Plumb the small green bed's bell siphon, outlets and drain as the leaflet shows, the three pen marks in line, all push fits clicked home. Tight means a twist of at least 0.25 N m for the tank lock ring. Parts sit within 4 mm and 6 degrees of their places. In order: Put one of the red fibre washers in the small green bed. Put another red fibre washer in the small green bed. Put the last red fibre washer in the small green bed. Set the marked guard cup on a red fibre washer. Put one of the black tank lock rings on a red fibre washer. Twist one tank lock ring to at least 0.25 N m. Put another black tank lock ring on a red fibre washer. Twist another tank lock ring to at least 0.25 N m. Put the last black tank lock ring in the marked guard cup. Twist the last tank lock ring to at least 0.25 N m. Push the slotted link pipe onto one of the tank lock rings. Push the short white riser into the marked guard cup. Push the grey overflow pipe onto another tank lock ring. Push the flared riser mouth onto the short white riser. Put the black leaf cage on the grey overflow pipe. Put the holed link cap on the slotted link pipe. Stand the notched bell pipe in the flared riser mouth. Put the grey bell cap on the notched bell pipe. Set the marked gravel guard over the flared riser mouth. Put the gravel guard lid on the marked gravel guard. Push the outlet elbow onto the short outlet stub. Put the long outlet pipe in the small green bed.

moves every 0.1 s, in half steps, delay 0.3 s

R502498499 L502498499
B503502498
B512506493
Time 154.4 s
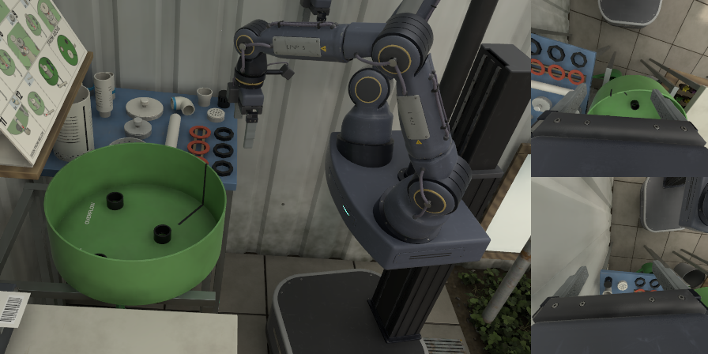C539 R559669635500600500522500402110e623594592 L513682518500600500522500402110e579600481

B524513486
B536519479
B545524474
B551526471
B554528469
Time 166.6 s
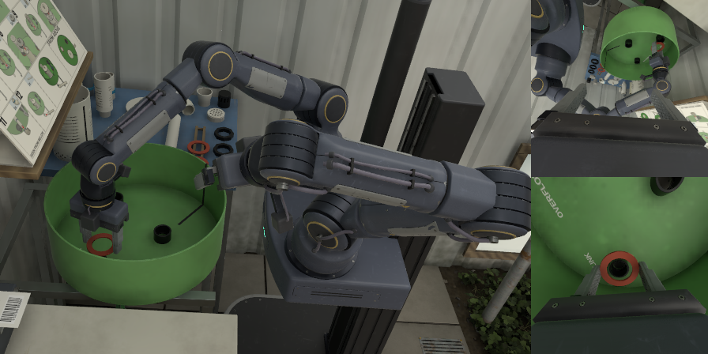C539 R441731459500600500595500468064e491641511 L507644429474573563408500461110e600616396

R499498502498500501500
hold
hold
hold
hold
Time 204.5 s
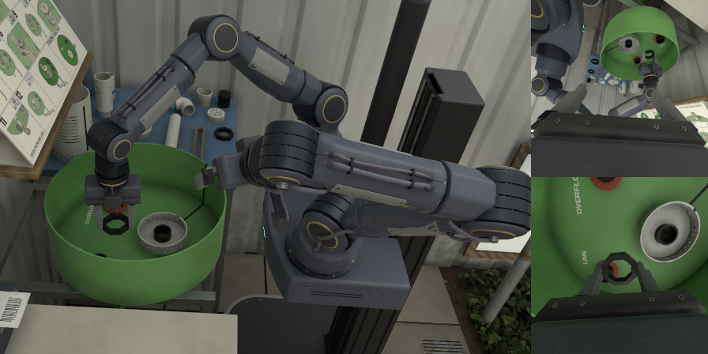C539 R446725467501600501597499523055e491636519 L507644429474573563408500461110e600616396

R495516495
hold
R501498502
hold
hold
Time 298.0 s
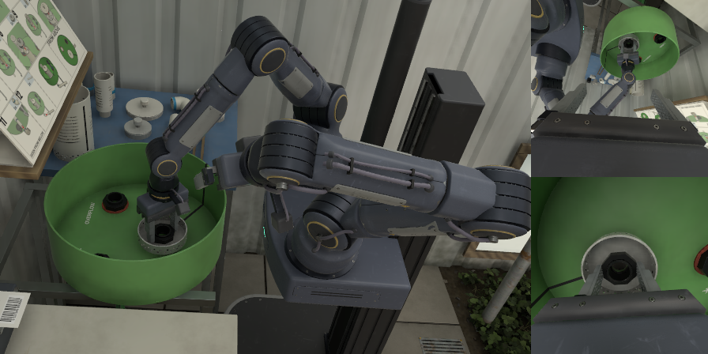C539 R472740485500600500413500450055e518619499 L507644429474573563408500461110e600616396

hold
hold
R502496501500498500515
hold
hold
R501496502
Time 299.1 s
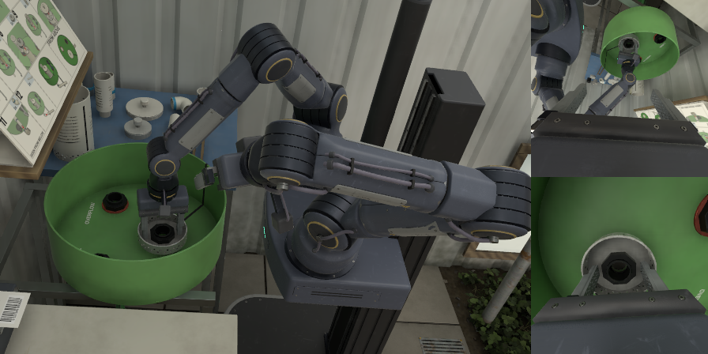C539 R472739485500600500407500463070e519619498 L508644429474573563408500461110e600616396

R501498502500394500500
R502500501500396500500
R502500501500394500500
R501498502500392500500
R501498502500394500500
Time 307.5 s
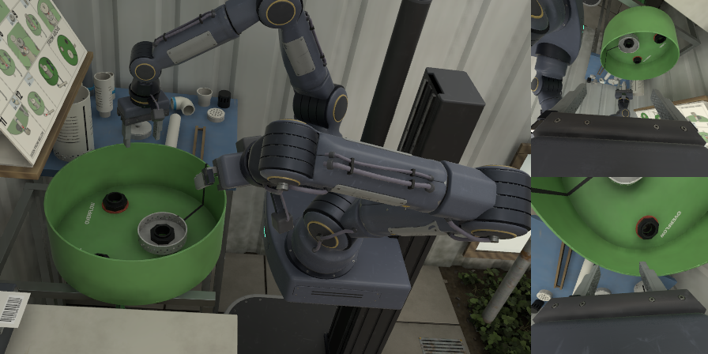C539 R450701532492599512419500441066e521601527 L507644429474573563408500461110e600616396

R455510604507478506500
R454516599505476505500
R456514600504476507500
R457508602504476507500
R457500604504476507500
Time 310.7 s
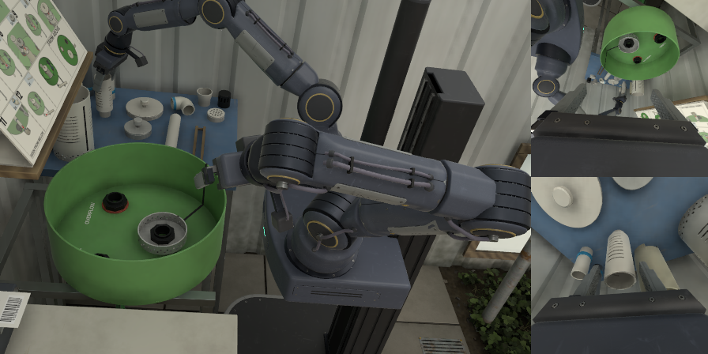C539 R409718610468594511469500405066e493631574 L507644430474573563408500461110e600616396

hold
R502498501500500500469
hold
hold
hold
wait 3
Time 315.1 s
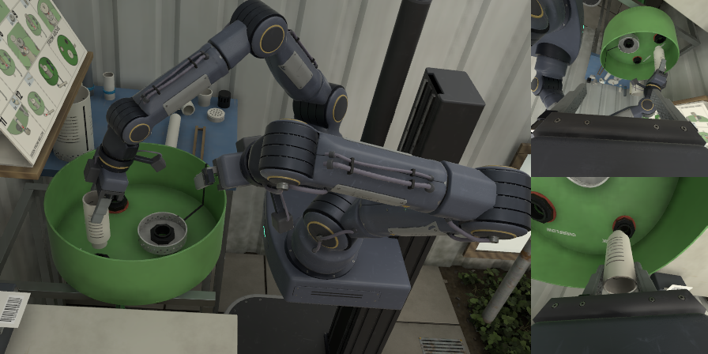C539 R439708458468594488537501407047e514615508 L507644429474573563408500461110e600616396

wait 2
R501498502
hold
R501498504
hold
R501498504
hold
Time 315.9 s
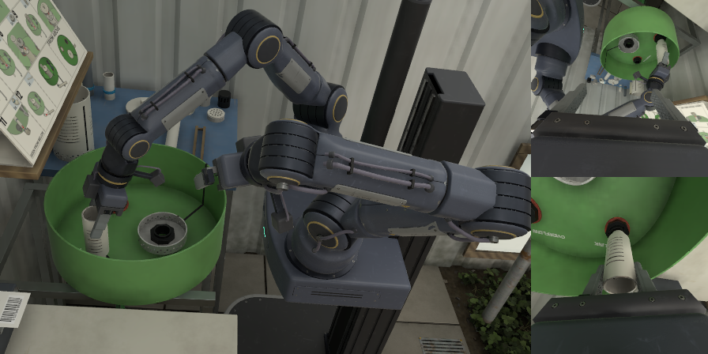C539 R439710457468594488537500407047e513617506 L507644429474573563408500461110e600616396

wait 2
R501500502
R501504502
R502512501
R502518501
R501522502
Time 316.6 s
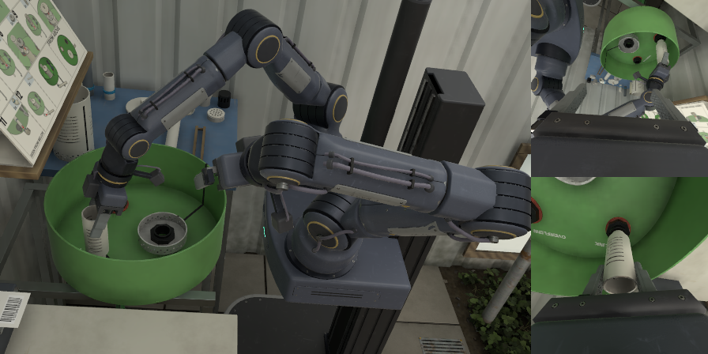C539 R439710457468594488537500407047e513617506 L507644429474573563408500461110e600616396

R501520502
R501512502
hold
hold
hold
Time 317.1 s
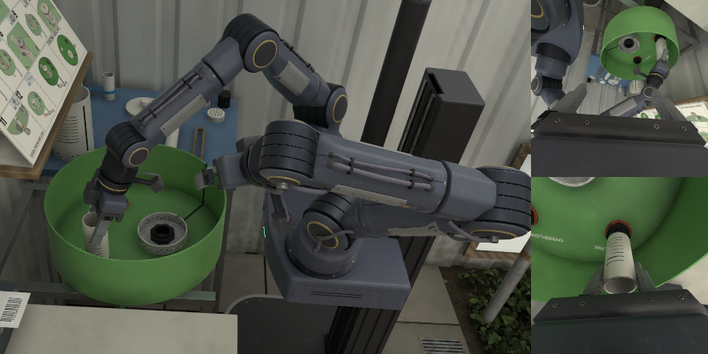C539 R439716457468594488537500407047e511619505 L507644429474573563408500461110e600616396

R500512500
R498526499
R498534499
R496538499
R496540499
R496538501
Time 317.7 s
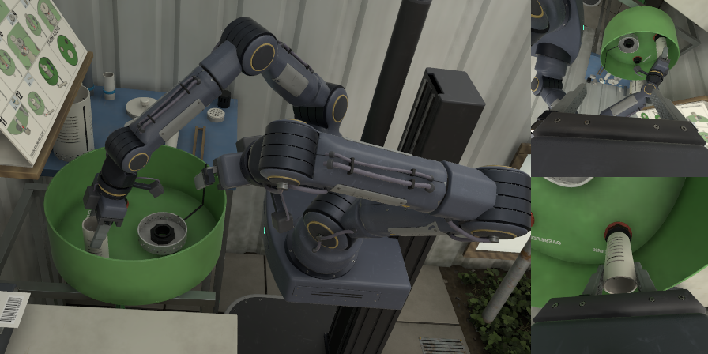C539 R439718457468594488537500407047e510621504 L508644430474573563408500461110e600616396

R498528501
R499516502
R501504502
R503496503
R504494501
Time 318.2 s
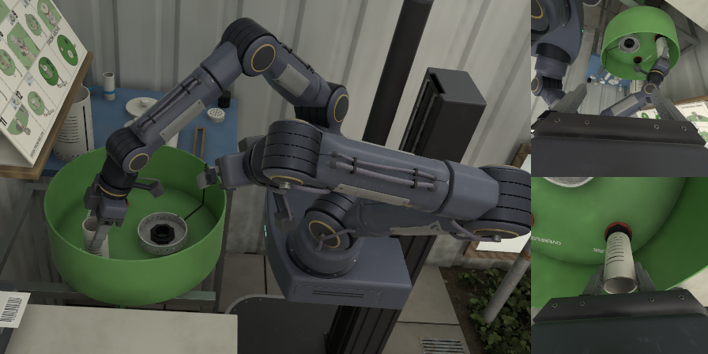C539 R439718457468594488537500407047e510621504 L508644430474573563408500461110e600616396

hold
hold
hold
R504494501500500500517
hold
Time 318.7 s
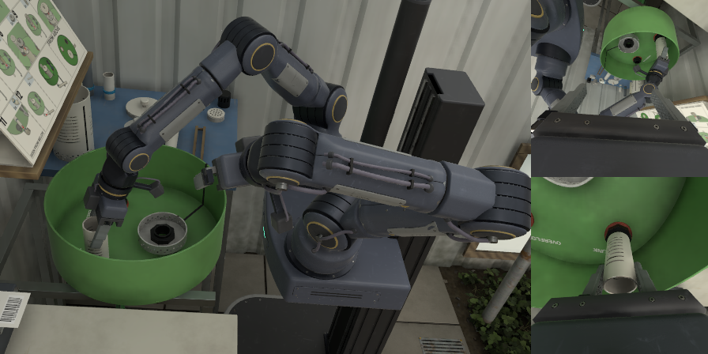C539 R439718457468594488537500407047e511620504 L507644429474573563408500461110e600616396

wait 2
R503494503
hold
R501496504
R509474507
R517446513498500499486
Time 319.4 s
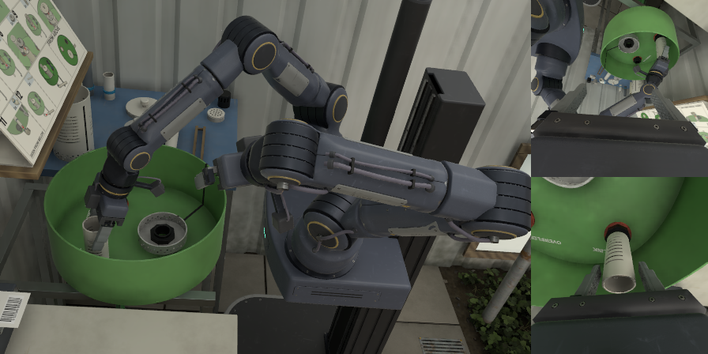C539 R439717457468594488537500407064e511620504 L508644429474573563408500461110e600616396

R527420524498504501500
R527408539499508502500
R519412559499512504500
R505430578499514504500e542454545
R490460597499516504500
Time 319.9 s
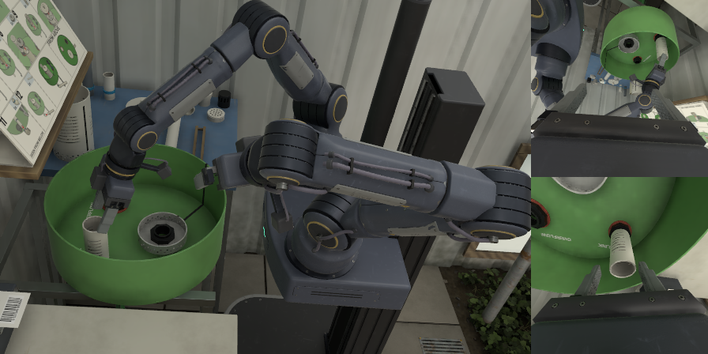C539 R444699464466593488533500406050e518610511 L508644429474573563408500461110e600616396

R476488608501516504500
R471508612501516504500
R472516615499516504500
R477518614498516506500
R479518614500516506500
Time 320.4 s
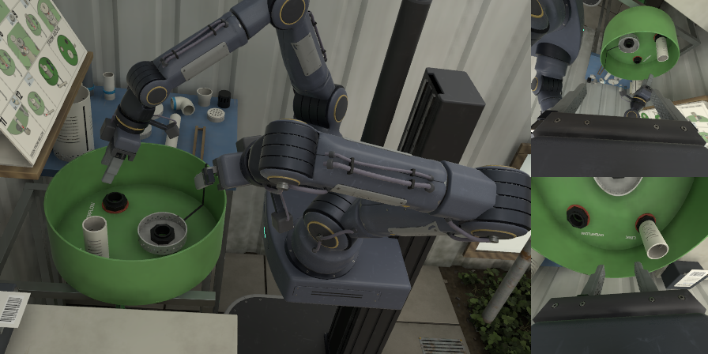C539 R440693487462592492520500402050e524601523 L507644429474573563408500461110e600616396

R481520613500516506500
R483520614498516506500
R486520617499516504500
R486520617501516504500
R487520613500516506500
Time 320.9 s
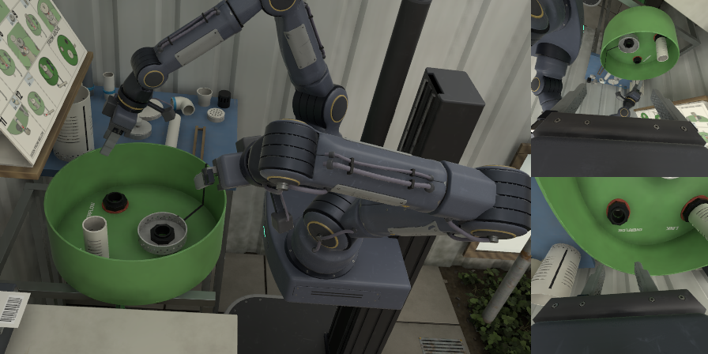C539 R434698517456590497506500400050e521600535 L507644429474573563408500461110e600616396

R487518613500516506500
R488518617501516504500
R487518615501516504500
R486516617500516506500
R485512614500516506500
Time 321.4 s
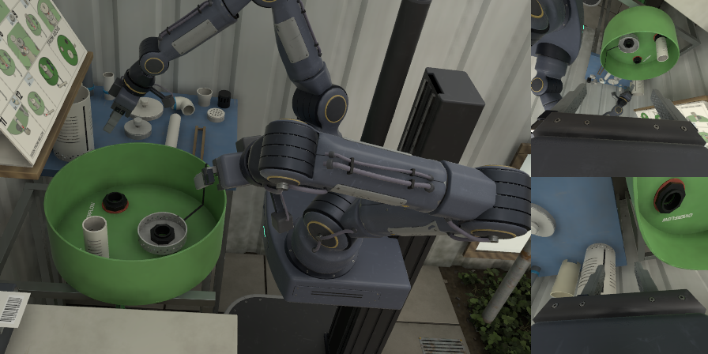C539 R430704547453588504491500400050e517601547 L507644430474573563408500461110e600616396

R486512617502516507500
R485512614503516505500
R484512616501516504500
R484510616501516504500
R485508614502516507500
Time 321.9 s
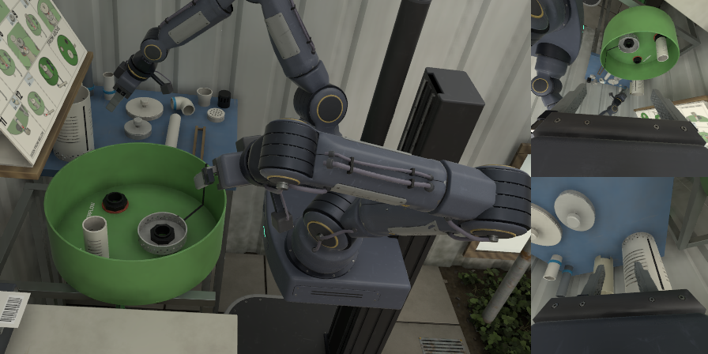C539 R425708581450585513475500403050e512606560 L507644430474573563408500461110e600616396

R485508614502516507500
R483512616503516505500
R481514613503516505500
R479520606503516505500
R478524602503516505500
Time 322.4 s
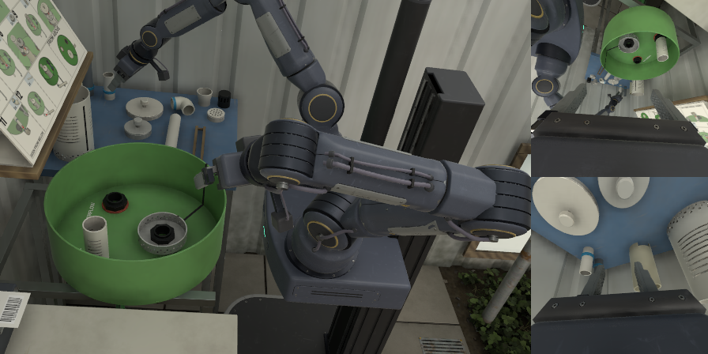C539 R420711609448583521462500407050e508614574 L507644430474573563408500461110e600616396

R477526575501510504500
R481524547
R489516524
hold
hold
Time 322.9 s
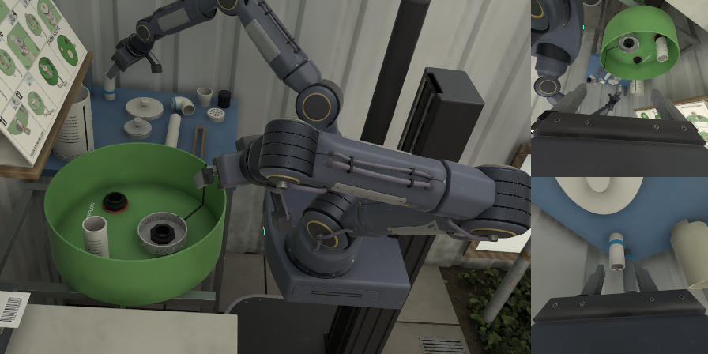C539 R414718632448581527453500412050e502627584 L507644430474573563408500461110e600616396

hold
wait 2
R501498498
R501498496
hold
hold
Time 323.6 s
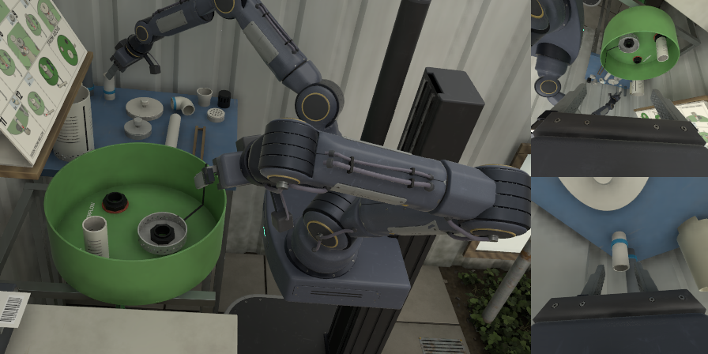C539 R414719632448581527453500412050e501628585 L507644430474573563408500461110e600616396

hold
R493514504
R483528510
R478536513500502500500
R476536512
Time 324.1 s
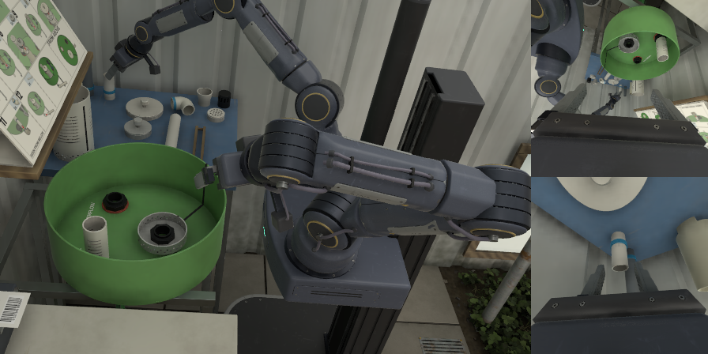C539 R413720632448581527453500412050e500629585 L508644430474573563408500461110e600616396

R478536513
R482530512502500501500
R490516506
R498504501
hold
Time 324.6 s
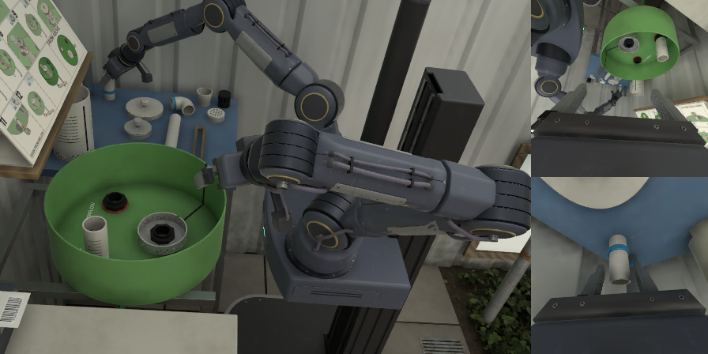C539 R406730636449581528452500412050e495640587 L507644430474573563408500461110e600616396

hold
R501498498500500500469
hold
hold
R502498501
hold
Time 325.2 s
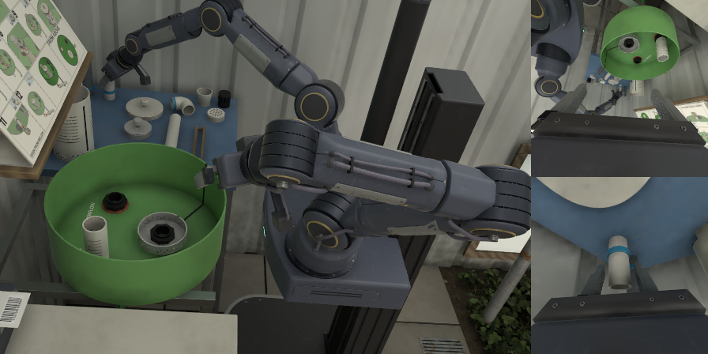C539 R406730636448581529452501412049e494641586 L507644430474573563408500461110e600616396

hold
R502494499
R508476488500502500500
R514456473500506500500
R523442448500512500500
R532444430500518500500
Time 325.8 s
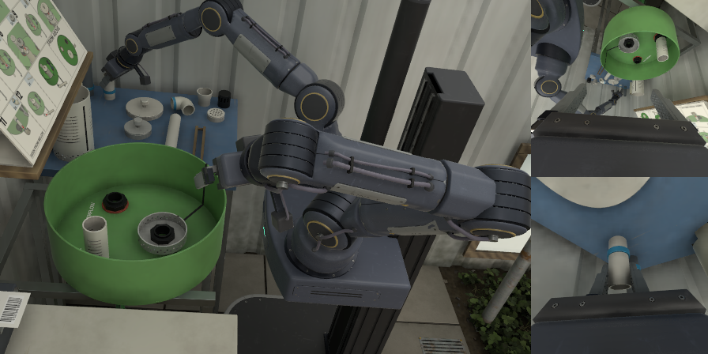C539 R407729635449581529452501412032e494639586 L507644430474573563408500461110e600616396

R537444417500520500500
R540450414500522500500
R540454414500522500500
R542456410500522500500
R541460412501522498500
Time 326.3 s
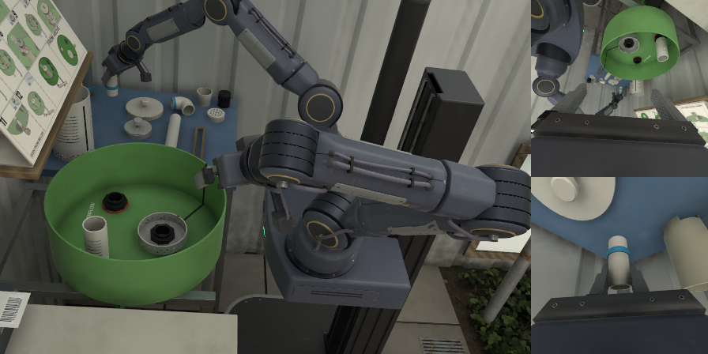C539 R413716619452581535441500419032e497621564 L508644430474573563408500461110e600616396

R542462408500522500500
R543464406500522500500
R545464405500522500500
R542468408501522498500
R542470408501522498500
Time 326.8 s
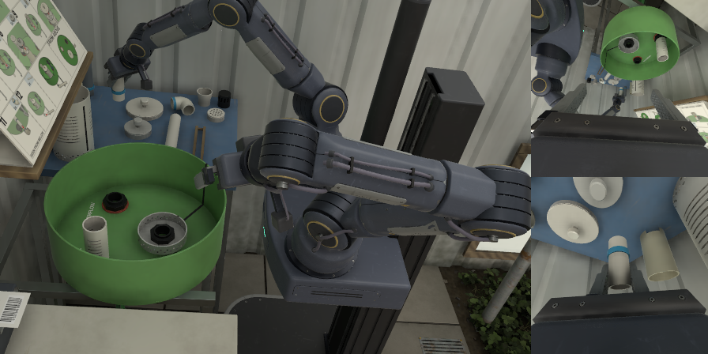C539 R425704592461581544425500434032e504612534 L507644430474573563408500461110e600616396

R543472406500522500500
R545474405500522500500e552512409
R542476408501520498500e550516418
R543476404501522498500
R545478405500522500500
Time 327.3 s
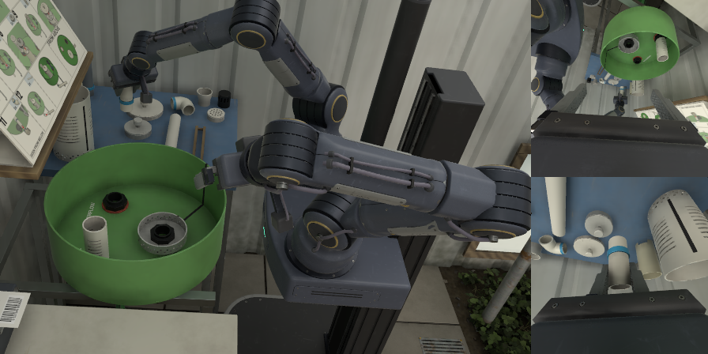C539 R436697570469581551414499449032e517612508 L507644429474573563408500461110e600616396

R545482405498520499500
R543488406498520499500
R543494406500522500500
R545502405500522500500
R546508403500522500500
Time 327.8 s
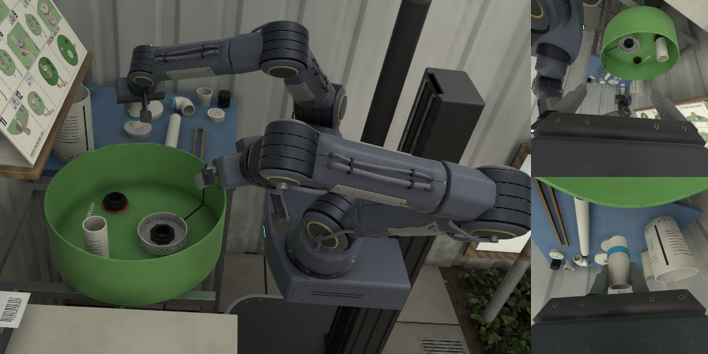C539 R447691543480581555406500467032e531617491 L508644429474573563408500461110e600616396

R543518404498522499500
R542528408498520499500
R541542412498520499500
R540552414500522500500
R538558421500522500500e503556466
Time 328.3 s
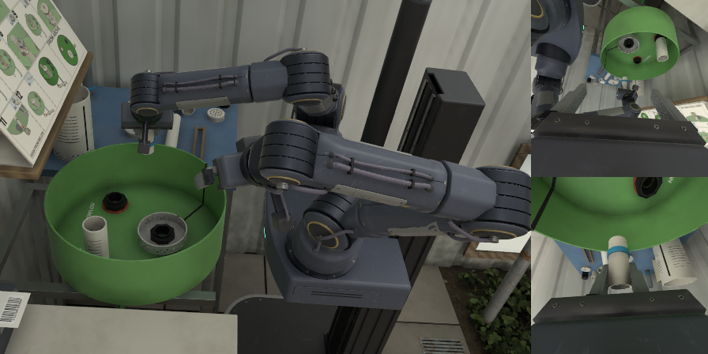C539 R459694517492581558401499487032e540626480 L508644429474573563408500461110e600616396

R537564425498520499500e500556469
R534570429498520499500
R527570439498520499500
R519564460498514499500
R512550480498506499500
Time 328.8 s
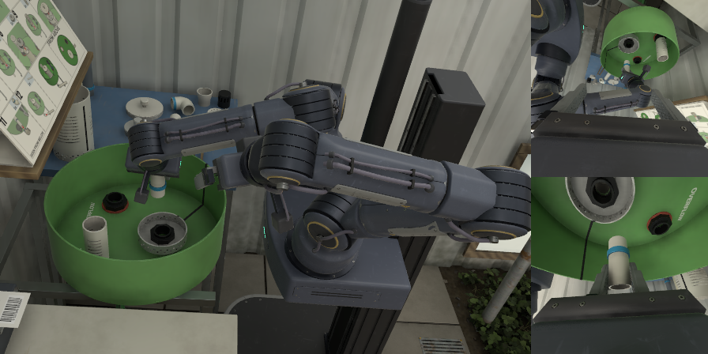C539 R469709495503581559400499506032e541640472 L508644429474573563408500461110e600616396

R506528493
hold
hold
hold
hold
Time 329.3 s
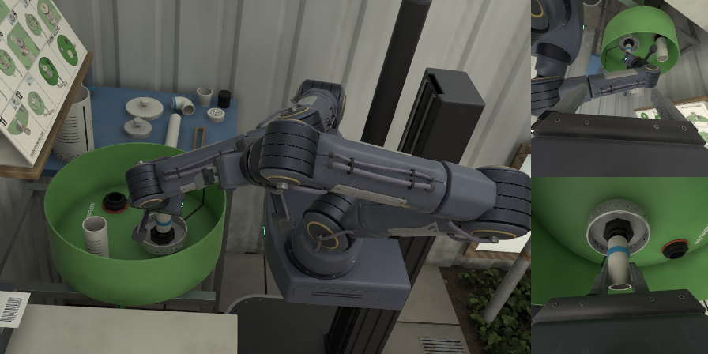C539 R473722487508581558401500514032e539646469 L508644429474573563408500461110e600616396

hold
R501498504
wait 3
R499502502502500501500
R498504501
R499510502
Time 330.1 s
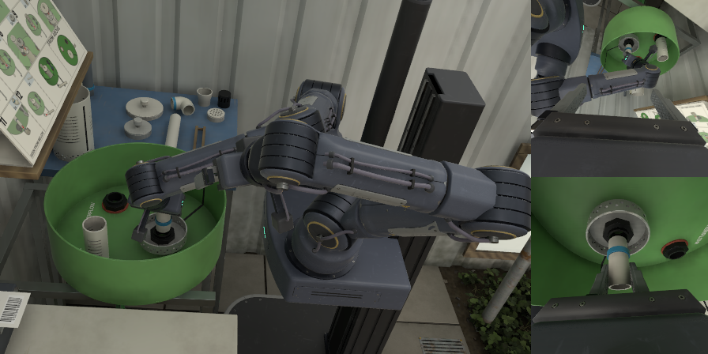C539 R473722487508581558401500514032e539646470 L508644429474573563408500461110e600616396

R501518502
R501522502
R501522502
R502512501500500500500
hold
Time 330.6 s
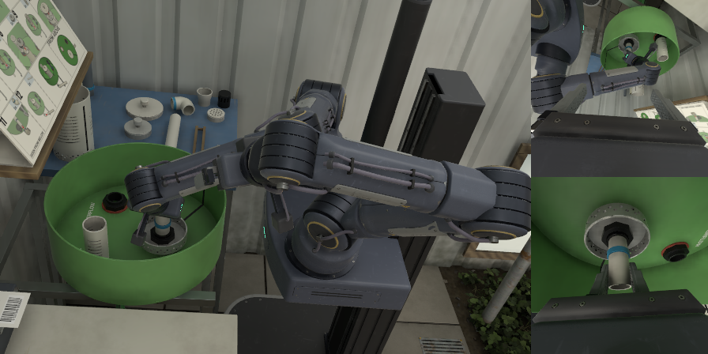C539 R472725488508580559401500514032e538649469 L508644429474573563408500461110e600616396

hold
hold
R501514504
R502530509
R503538511
R503542513
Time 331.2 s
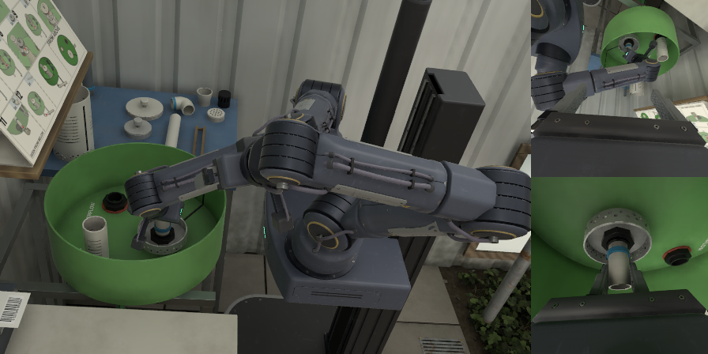C539 R472728488508580559401500514032e538650469 L508644429474573563408500461110e600616396

R503544513
R503542513
R498502501
hold
hold
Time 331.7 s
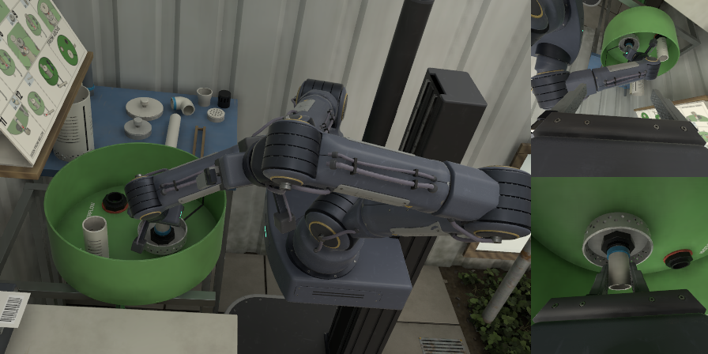C539 R472729488508580559401500514032e536651469 L508644429474573563408500461110e600616396

hold
hold
R497500503
R499498502
R501498502
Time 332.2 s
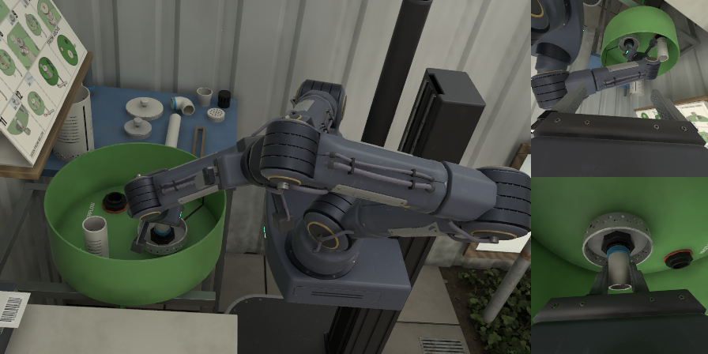C539 R472729488509580559401500514032e537651469 L508644429474573563408500461110e600616396

R501496502
R499494502
hold
hold
R499492502500500500516
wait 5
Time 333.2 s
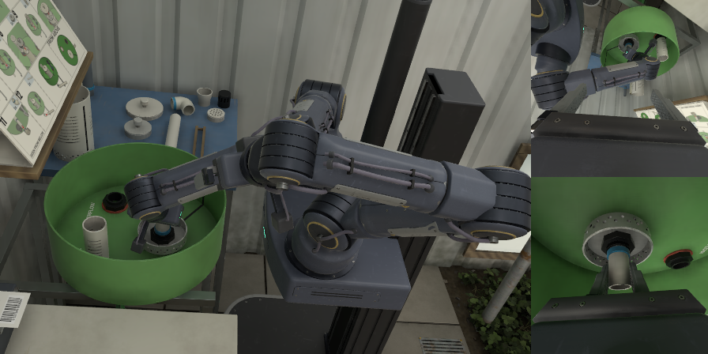C539 R472729488509580559401500514038e537650469 L507644429474573563408500461110e600616396

R501496498
R497476487
R494452478500498500500
R487428480500494500503
R479414494502490501500
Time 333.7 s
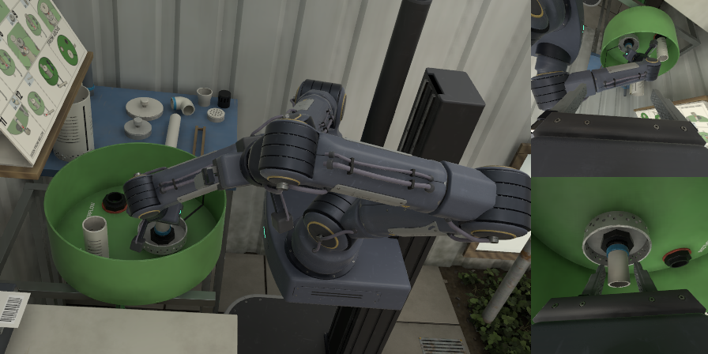C539 R472726486509580559401500514048e537649469 L508644429474573563408500461110e600616396

R471418531504484501500
R465436565504480499500
R467458590504478499500e505466512
R468474601506478500500
R466480607506476502500
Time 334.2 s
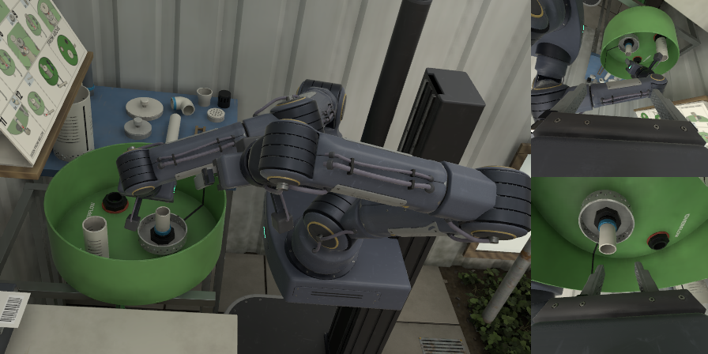C539 R465707490502579561400500503051e537639473 L508644429474573563408500461110e600616396

R465486604504478501500
R462488606506478502500
R460492605506478502500
R461494603506476502500
R459496605506476502500
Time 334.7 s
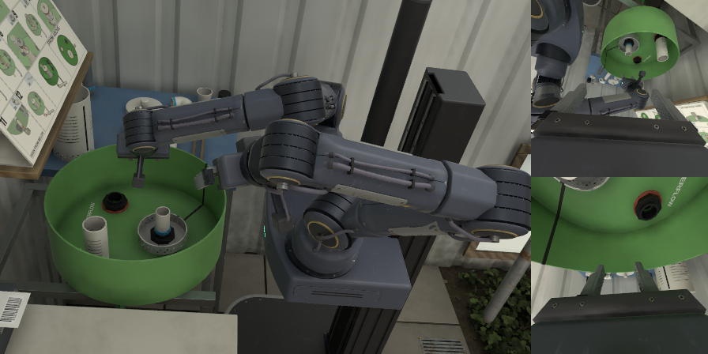C539 R455702517489576564402500483051e535631477 L508644429474573563408500461110e600616396

R458498600505478504500
R455500604503478503500
R453500601503476503500
R452502597505478504500
R454504599505478504500
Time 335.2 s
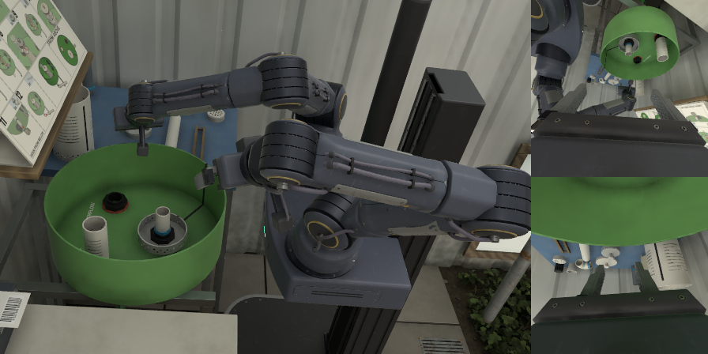C539 R443702545474573563407500462051e526625486 L508644429474573563408500461110e600616396

R453504601505476504500
R453502601503476503500
R453502601503478503500
R453502601503478505500
R456504598503476505500
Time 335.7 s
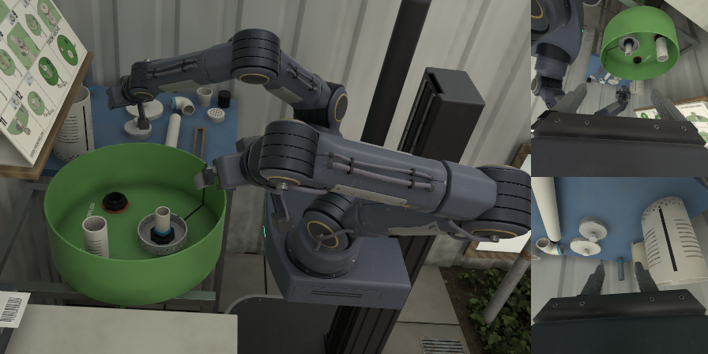C539 R429703574459570559419501442051e511621502 L507644429474573563408500461110e600616396

R458502598503478505500
R458502598503478505500
R459504597503478505500
R458504598503476505500
R458506598503476505500
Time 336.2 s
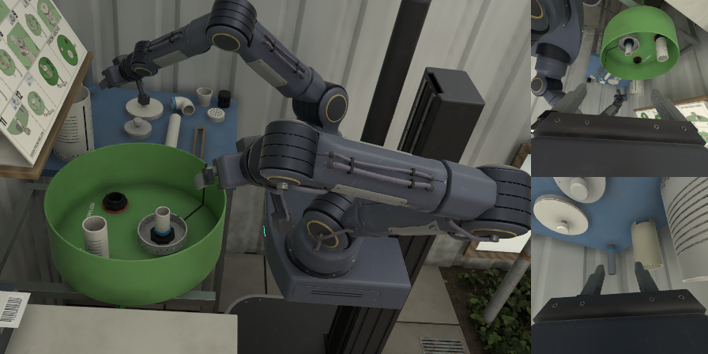C539 R418704597446567552431500428051e499618529 L508644429474573563408500461110e600616396

R456506598503478505500
R454512591503478505500
R452514582503480505500
R460516562501486504500
R469518537
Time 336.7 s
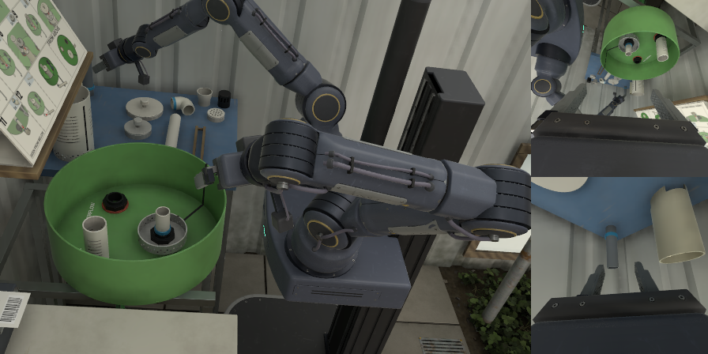C539 R405707625433562540449500414051e497621567 L508644430474573563408500461110e600616396

R483512516
R495504503500498500500
hold
hold
hold
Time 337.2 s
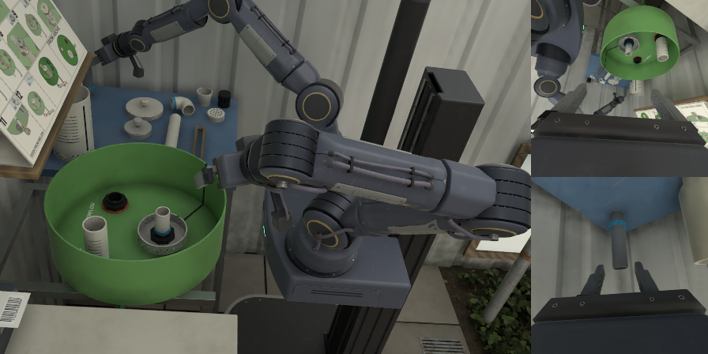C539 R399710633430561537453500412051e498630582 L507644430474573563408500461110e600616396

hold
R503500497
R504500495
R501498496
hold
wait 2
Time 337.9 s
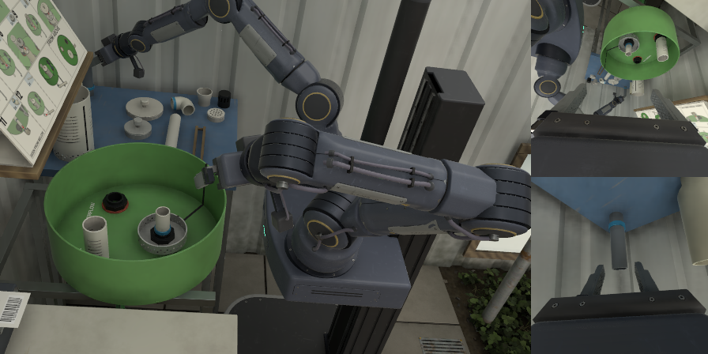C539 R399710632430561537453500412051e498629582 L507644430474573563408500461110e600616396

R490510508
R475524516
R466534520
R466530520
R470526519500502500500
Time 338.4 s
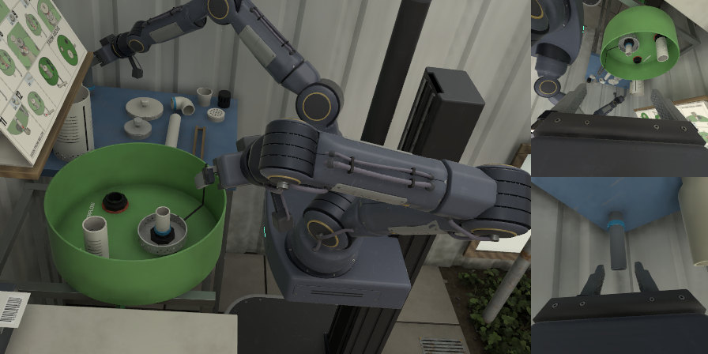C539 R395714634430562537453500412051e496633584 L508644430474573563408500461110e600616396

R474524518
R485514510
hold
hold
hold
